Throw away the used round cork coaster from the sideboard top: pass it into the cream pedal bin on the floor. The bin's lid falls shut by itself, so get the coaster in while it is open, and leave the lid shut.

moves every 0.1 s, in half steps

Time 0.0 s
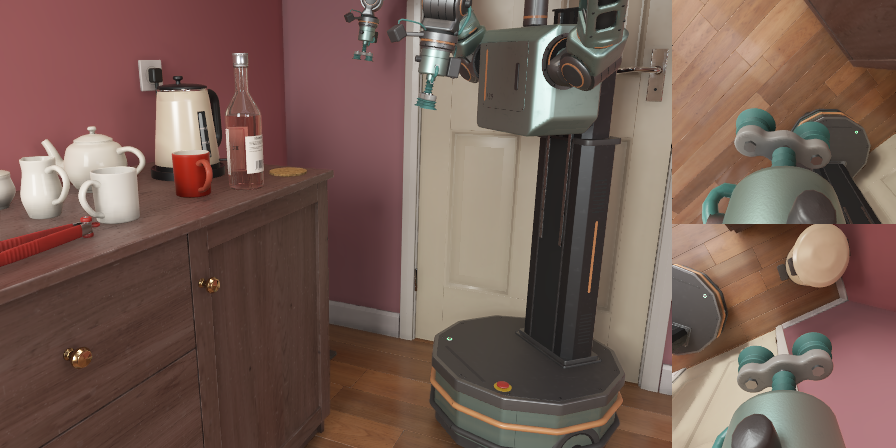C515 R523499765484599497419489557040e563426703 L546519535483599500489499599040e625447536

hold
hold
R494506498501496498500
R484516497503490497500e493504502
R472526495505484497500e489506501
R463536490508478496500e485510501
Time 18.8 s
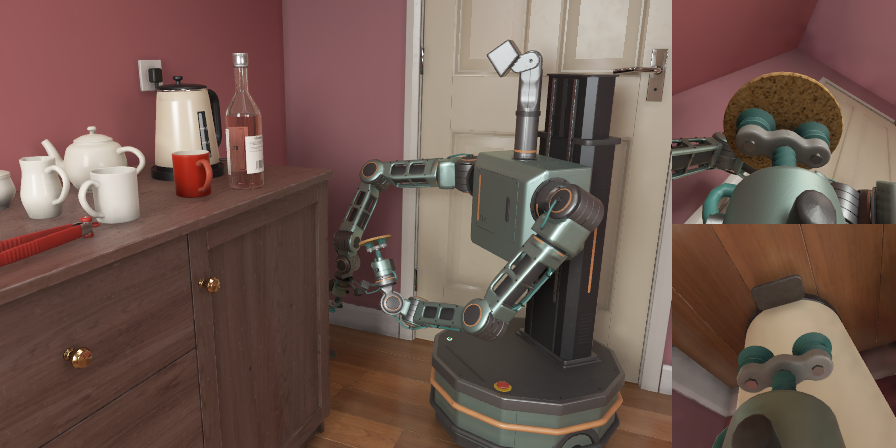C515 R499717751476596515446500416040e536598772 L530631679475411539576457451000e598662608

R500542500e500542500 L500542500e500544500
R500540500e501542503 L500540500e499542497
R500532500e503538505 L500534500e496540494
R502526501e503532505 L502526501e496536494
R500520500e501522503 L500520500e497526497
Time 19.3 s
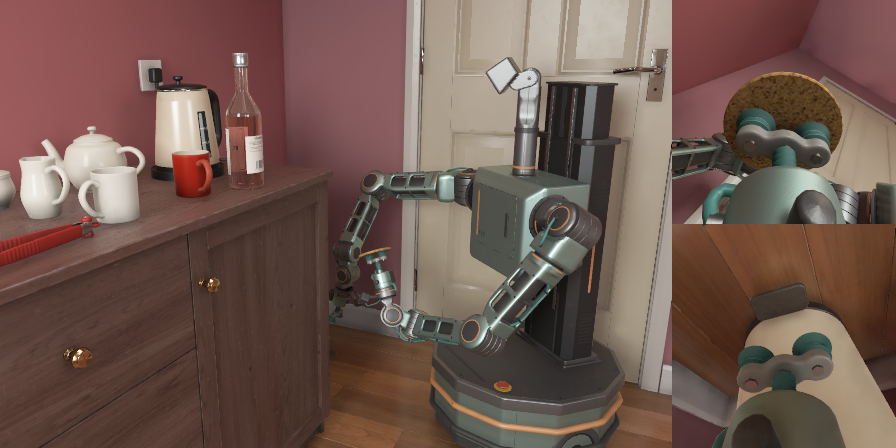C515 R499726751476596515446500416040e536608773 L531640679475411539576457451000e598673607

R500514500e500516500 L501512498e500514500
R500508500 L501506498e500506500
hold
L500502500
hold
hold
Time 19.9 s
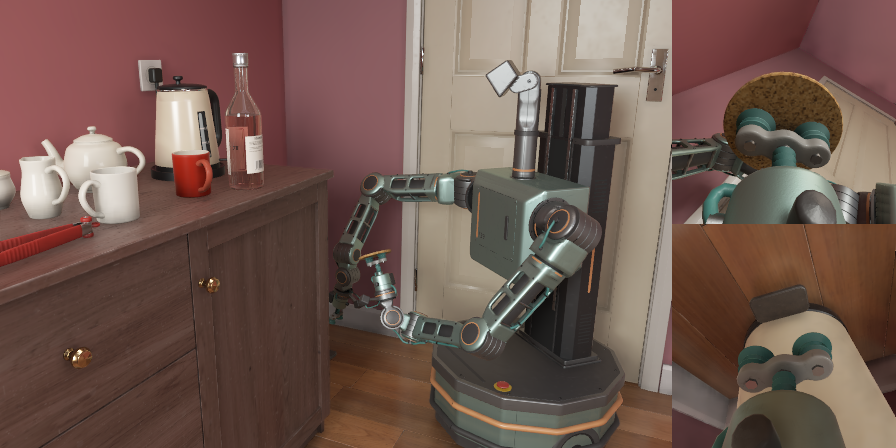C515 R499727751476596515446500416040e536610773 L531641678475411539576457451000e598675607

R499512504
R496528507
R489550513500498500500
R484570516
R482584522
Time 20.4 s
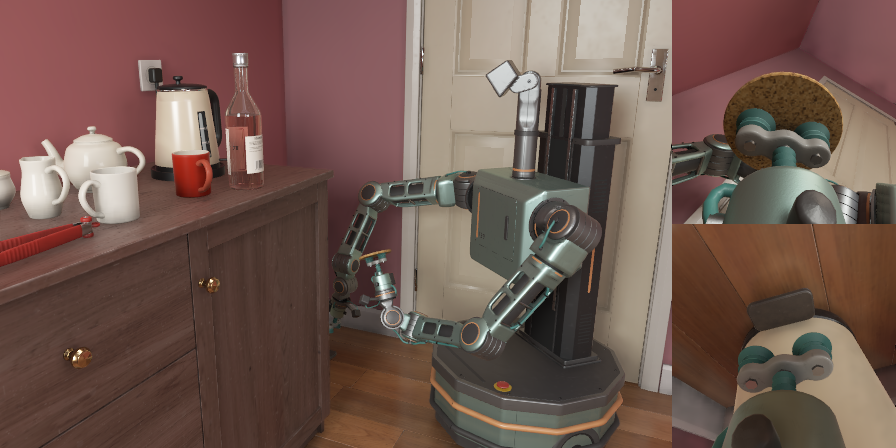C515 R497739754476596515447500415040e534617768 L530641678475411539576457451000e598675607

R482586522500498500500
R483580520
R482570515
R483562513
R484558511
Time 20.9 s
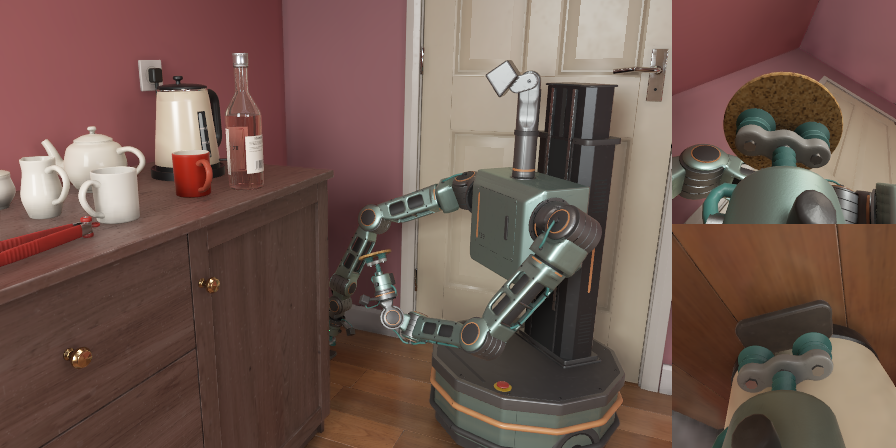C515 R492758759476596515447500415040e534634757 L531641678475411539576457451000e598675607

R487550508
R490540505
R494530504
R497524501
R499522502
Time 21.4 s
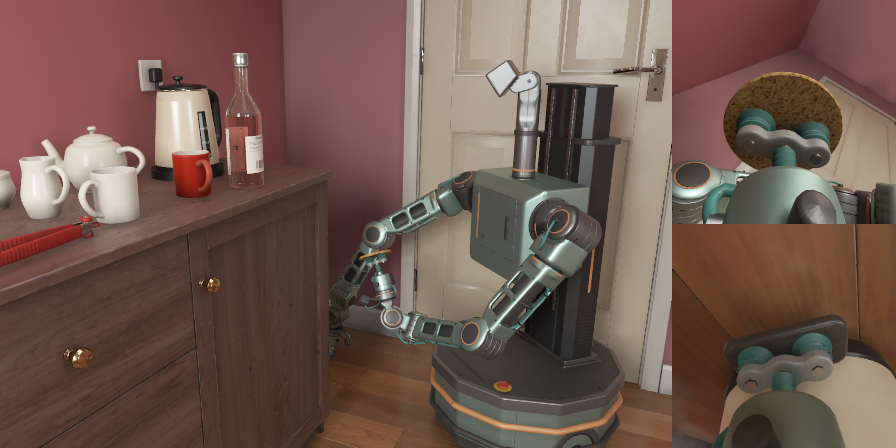C515 R490767760476596515447500415040e537646750 L531641678475411539576457451000e598675607

R500522500
R502524501
R503526499
R505528497
R510532495501500498460
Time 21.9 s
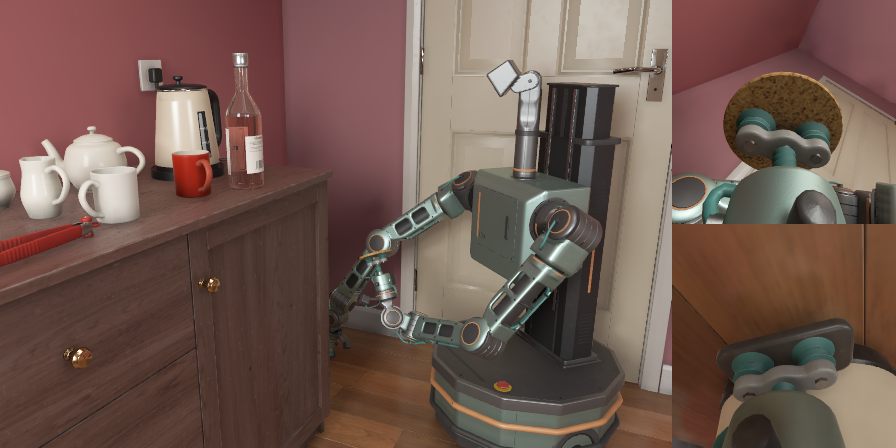C515 R489771761476596515447500415040e540653746 L531641678475411539576457451000e598675607

R510530495
R510526495
R510522495
hold
hold
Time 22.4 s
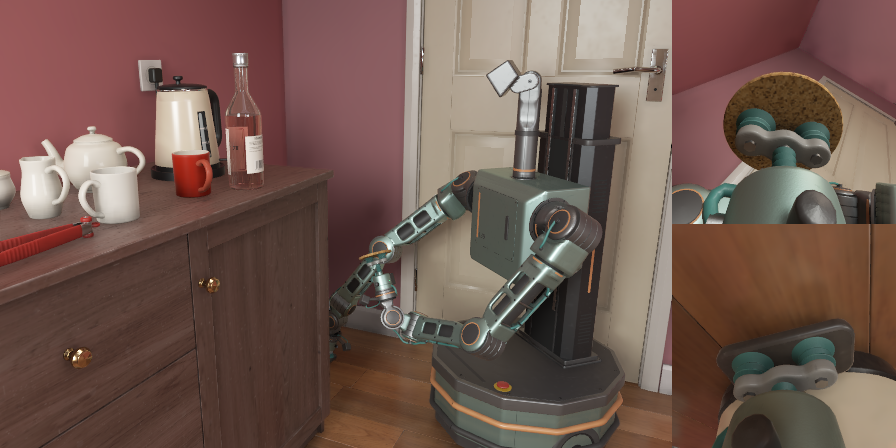C515 R489773761477596514447500415000e543657743 L531641678475411539576457451000e598675607

hold
R511514491 L498500506501500498500
R513516487503502503500 L495502509499502497500
R518518478503504503500 L494502513497502495500
R523520470503506503500 L490502518496502494500
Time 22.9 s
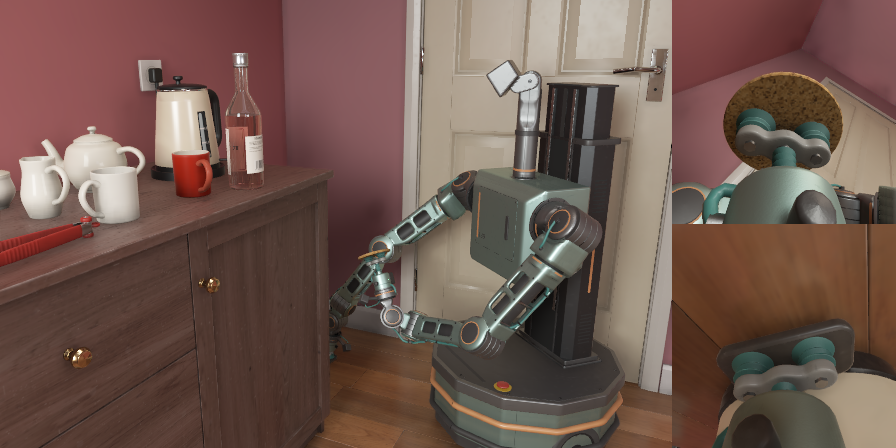C515 R489773760477596515445500416000e543657743 L530641680474412540575455451000e597674607

R530522455503508503500 L486502531492504491500
R533524445501508503500 L481502540489504488500
R535524438501506503500 L476502542487506487500
R536524434500504500500 L473502544487506487500
R537522432500504500500 L473502544488506486500
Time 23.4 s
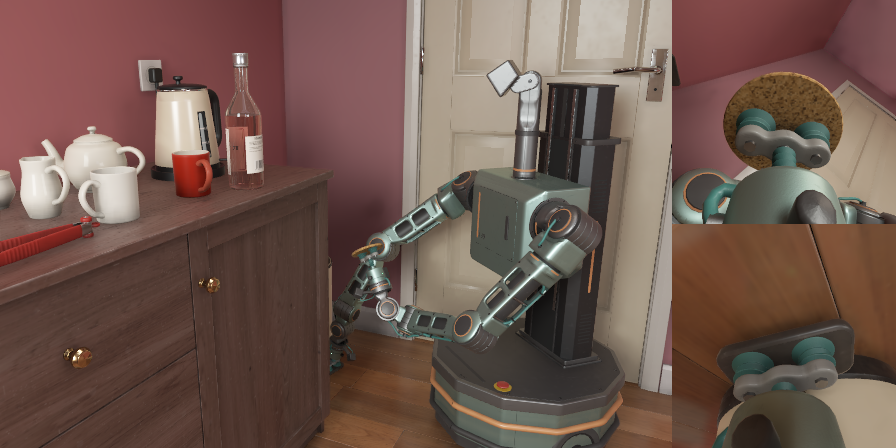C515 R496775748478596518437500423000e540655741 L524641691468419549567444452000e593671610

R535520432500504500500 L472502541486508485500
R536520434500504500500e502510482 L470502539485508487500
R536518436498504499500e504510482 L471502537485506487500
R536516434499504497500e503508478 L469500536485506487500
R535512432500504500500 L466500533485508487500
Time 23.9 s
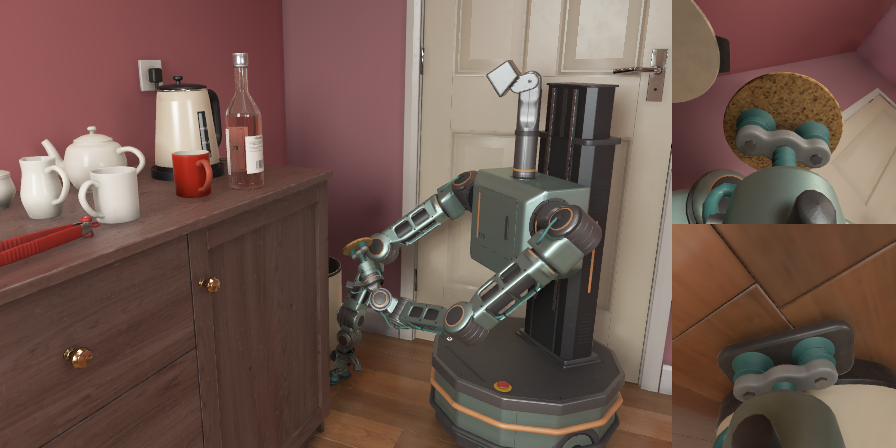C515 R502777734479596520430500429000e539655737 L517641700462430561557431456000e588666611

R536510434500504500500 L465500530485508489500
R536510436500502500500 L465498530485508489500
R534510435498502499500 L465500529485508487500
R534510435499502497500 L465500524487508487500
R534510435500502500500 L461498523487508489500
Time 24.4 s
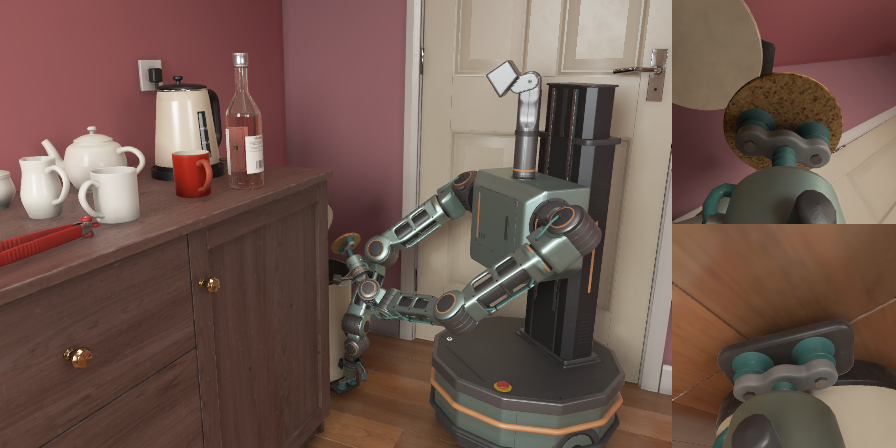C515 R509777720481596521426500433000e539656731 L507641707461442571546420461000e581659613

R536508436500502500500 L462498521485508489500
R532508441500502500500 L465498518487508489500
R527508450 L470498515488506492500
R521508461500500500500 L477498511491504495500
R518508470 L485500506495502496500
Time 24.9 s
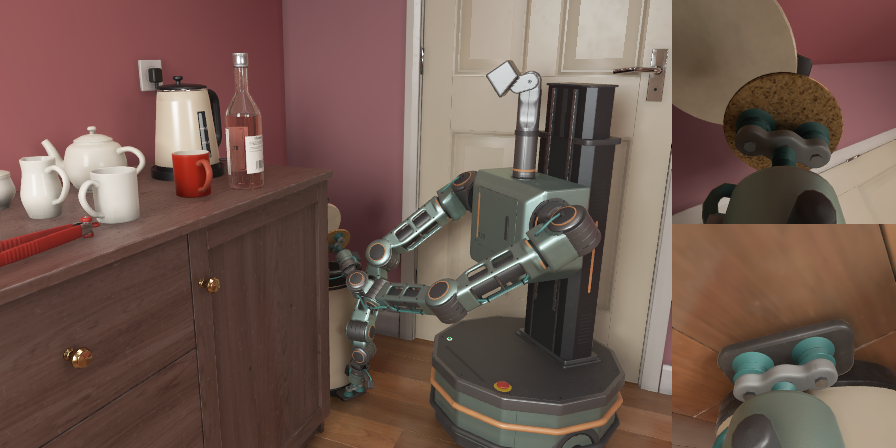C515 R514777710481596522423500436000e540657725 L500640711461452579538414467000e576652616

L493500502
hold
R508506490
hold
L499504504496500499500
L494514513487502496500
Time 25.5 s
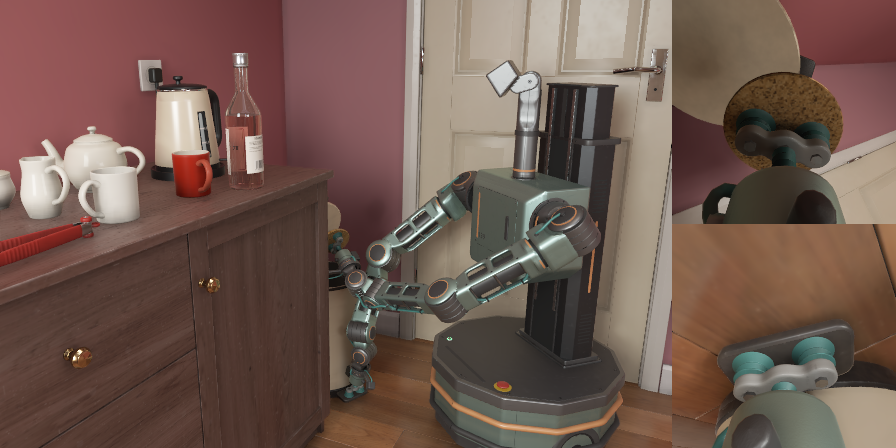C515 R515778709481596522423500436000e540658725 L499640712461454580538413468000e575651616

L488524523475504492500
L486532529466504487500
L486534531465504486500
L486534529464504488500
L487530527468504489530
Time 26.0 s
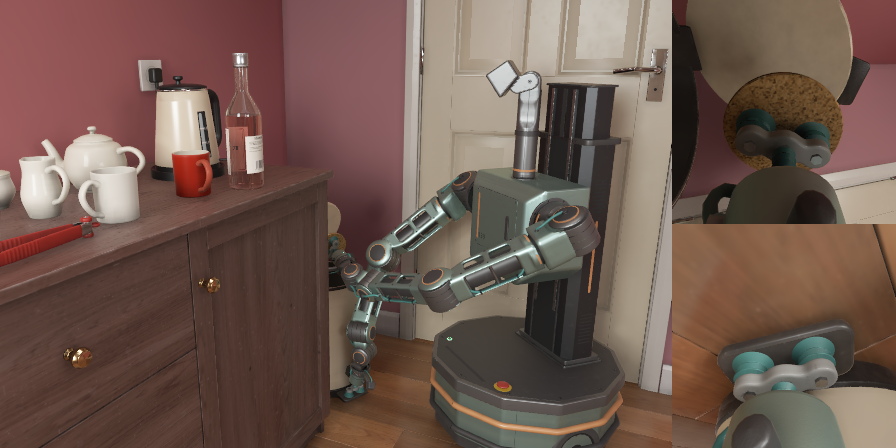C515 R515778709481596522423500436000e540658725 L496647719461480590528404491000e570643615

L489522520475502492500
L492514512483500494500
hold
L497504501
hold
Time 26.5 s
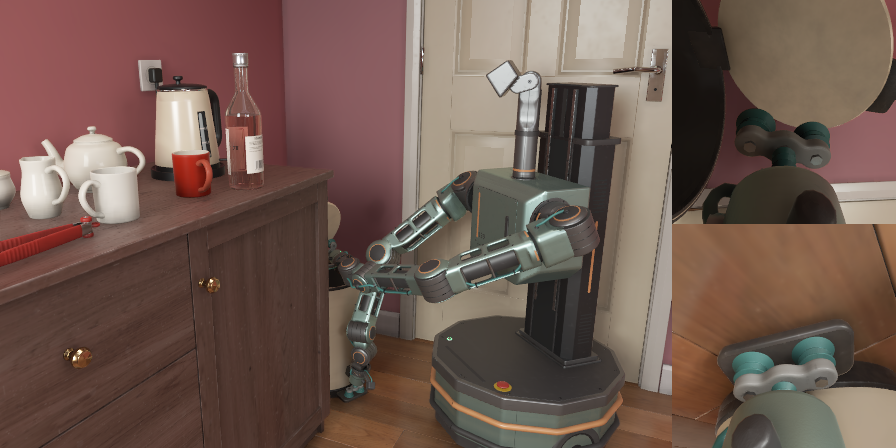C515 R515778709481596522423500436000e540658725 L495650722461493592524403503040e568638617

hold
hold
hold
R504506493 L504500493498500499500
R503506499 L511498485496500499500
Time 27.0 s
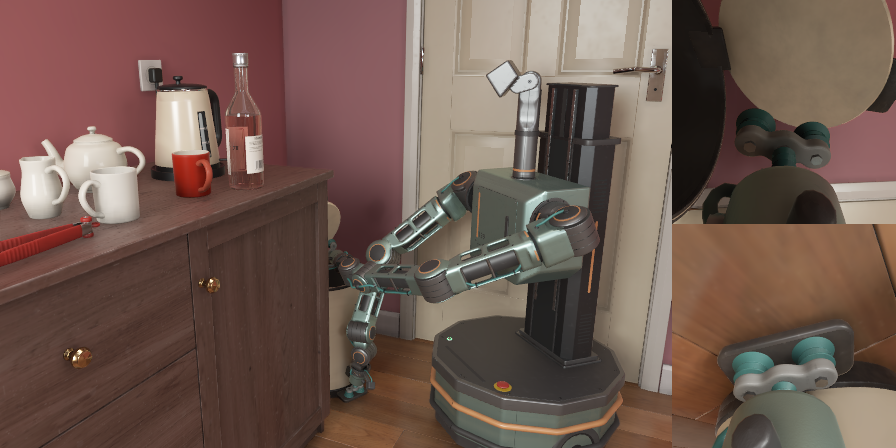C515 R515778709481596522423500436000e540658725 L495650721461494592524403504040e568638616

R498504508500496500500 L519494473495502496500
R491504520500494500500 L526492460493502496500
R481504540500492500500 L533488450491500497500
R470504560500488500500 L536488447491500497500
R467502567500490500500 L536488447491502497500e497474421
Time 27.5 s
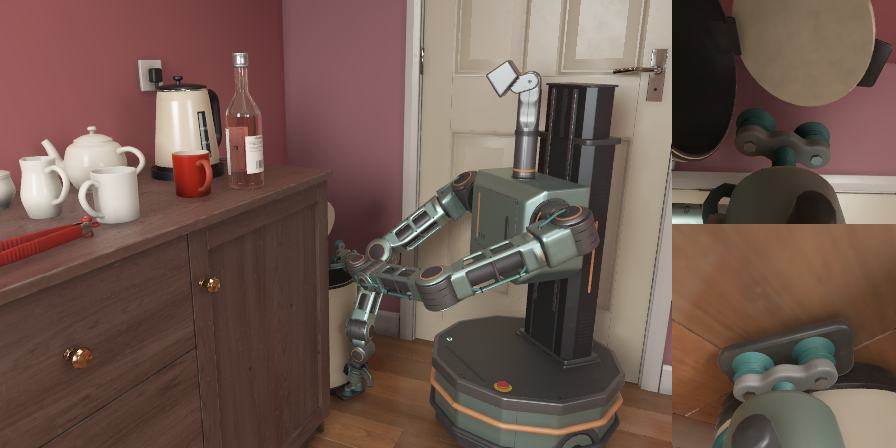C515 R512778714481596521426500432000e539657727 L502648710461501592521403510040e566636597

R468500565500494500500 L536490447491502497500e499474426
R468498565502496501500 L536490449489500496500
R468496565502496501500 L536488447489500496500
R469494563502496501500 L535486444491502497500
R467492563502496501500 L535488446491502497500
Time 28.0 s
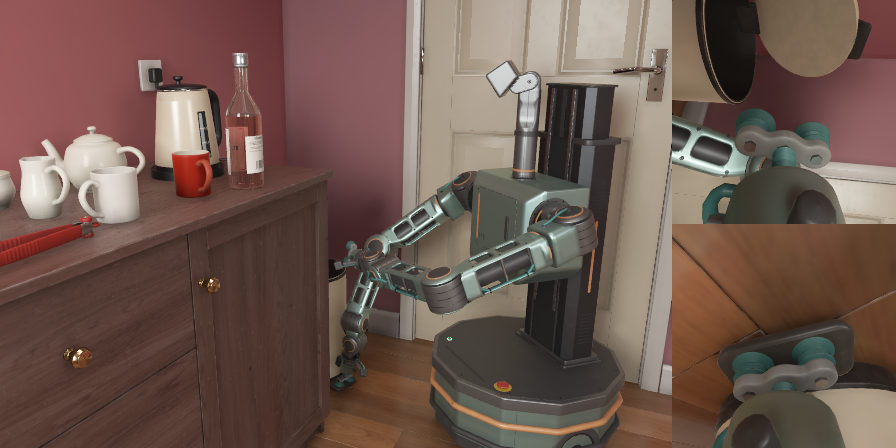C515 R506778729479596519432500427000e538655735 L512645696461511592518404519040e568629578

R467490563502496501500 L533490450491500497500
R468490565502494501500 L531490456491500497500
R466490565503494503500 L524492466
R467490563503494503500 L516496478496502499500
R467490563503494503500 L508498490
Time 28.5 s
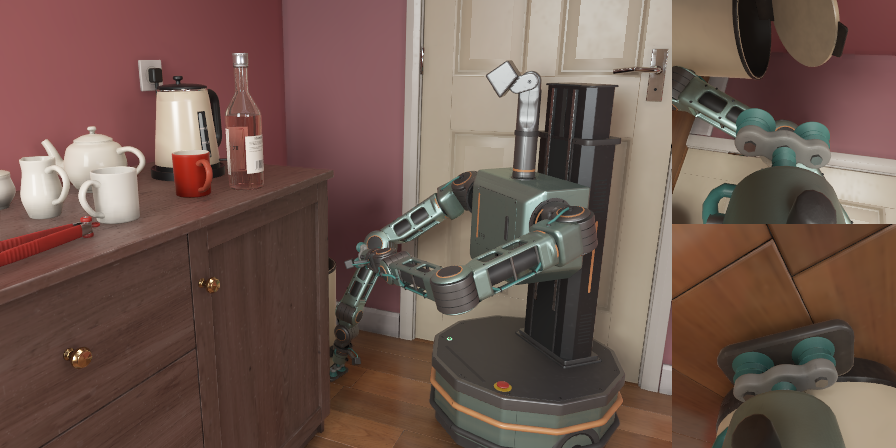C515 R499776742479597516439500421000e538653741 L519643686462518591516405526040e571624567

R469490563504494506500
R468492565504494506500
R468492565504494506500
R470494560504494506500
R473494550504496506500
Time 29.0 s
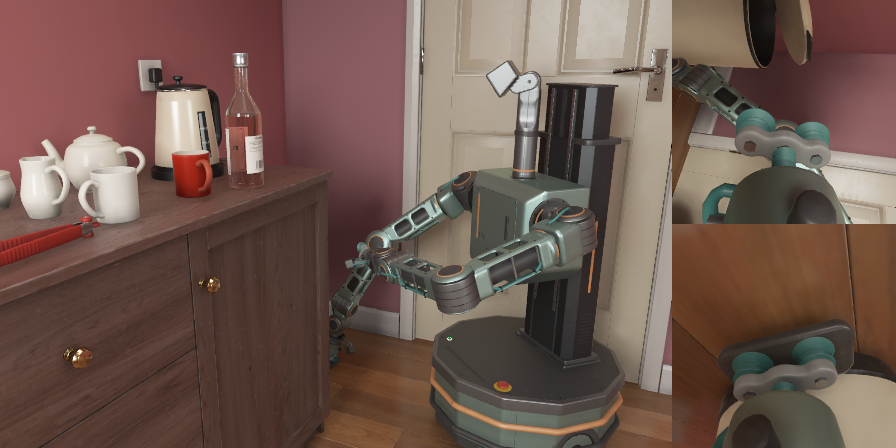C515 R492773756478597513447500415000e540653744 L520642685462518591516405526040e571624566

R481496540504498506500
R486496531
R492496518
R496494511504504506530
R498492508
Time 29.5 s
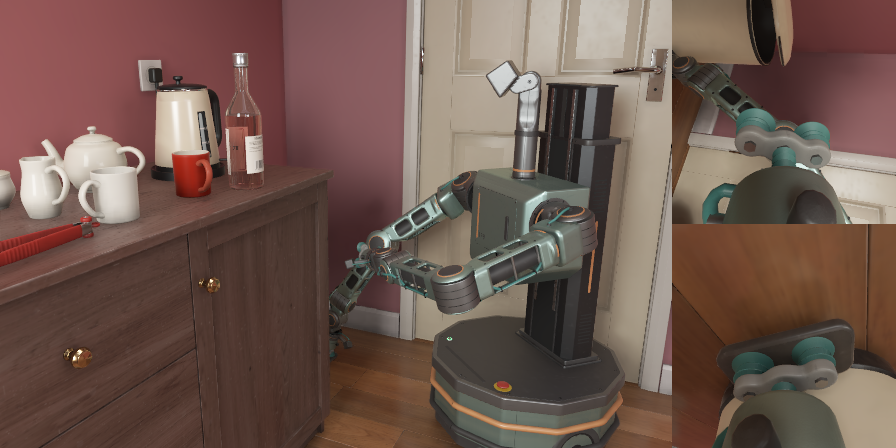C515 R490771760479597513449500414000e540653746 L520642685462518591516405526040e571624566

R498492506
R498492506
R501494504
R501490503e498486518
R504480501e494474525
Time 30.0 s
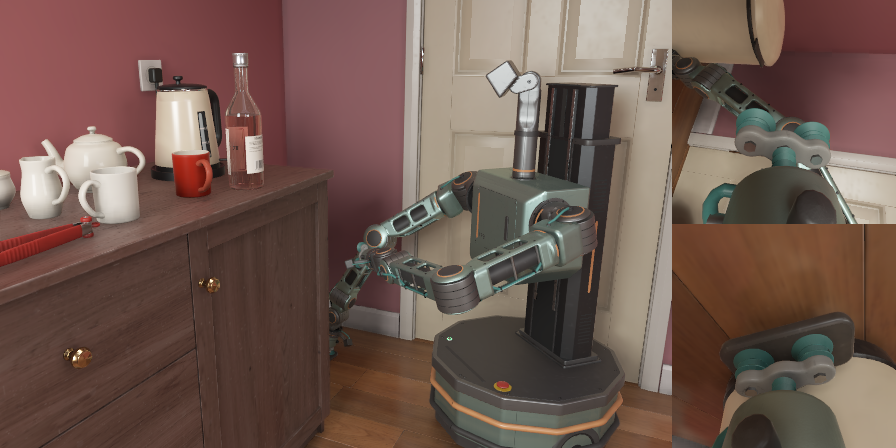C515 R490768761477596515448500415040e538649749 L520642686462518591516405526040e571624566

R513460492
R523440487 L500500500
R530432480
R535434478
R537438478500500500500
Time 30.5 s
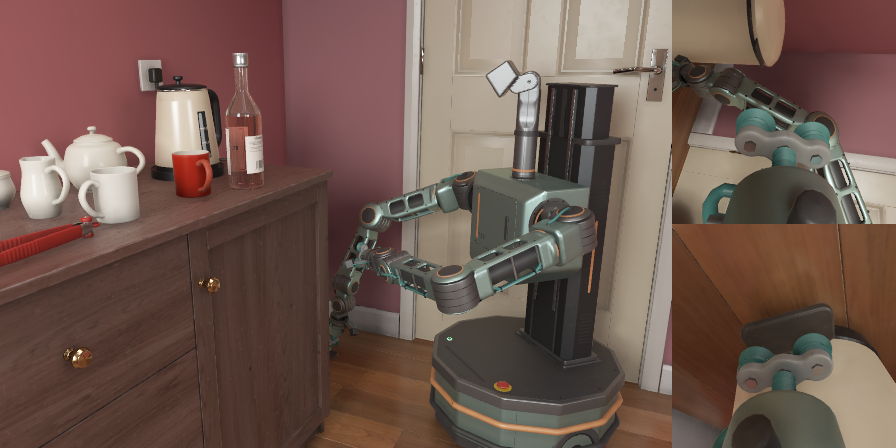C515 R496755757476596515447500415040e534631761 L520642686462518591516405526040e571624566

R534444480
R524458485
R514474490
R508488496
hold
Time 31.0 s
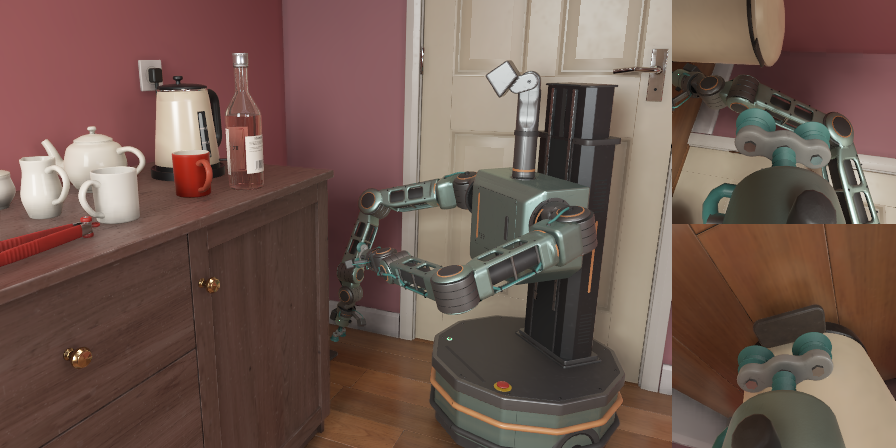C515 R502745754476596515447500415040e535622766 L520642686462518591516405526040e571624566

hold
hold
hold
hold
hold
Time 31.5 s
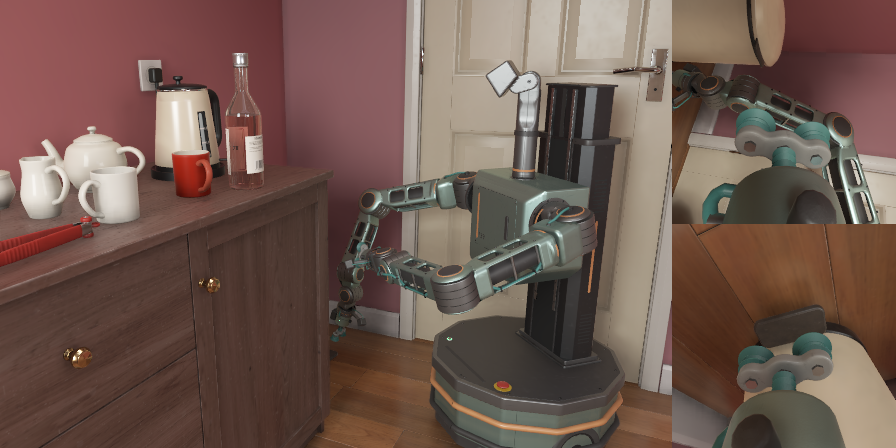C515 R502745754476596515447500415040e535622766 L520642686462518591516405526040e571624566

hold
hold
hold
hold
hold
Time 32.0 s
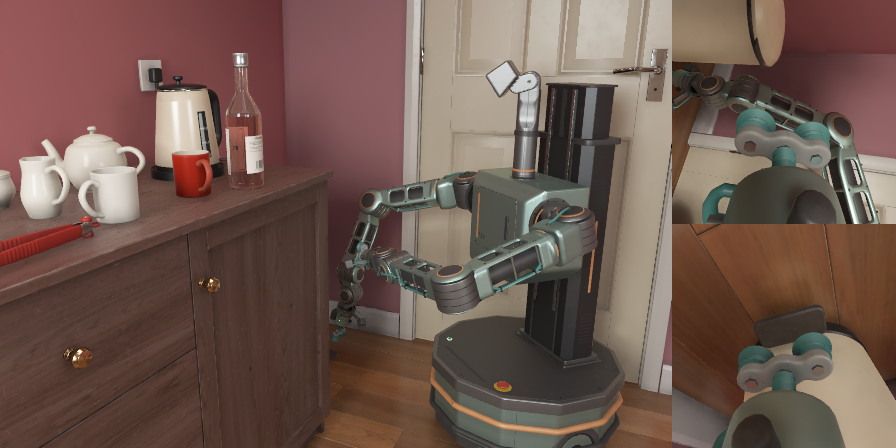C515 R502745754476596515447500415040e535622766 L520642686462518591516405526040e571624566

done
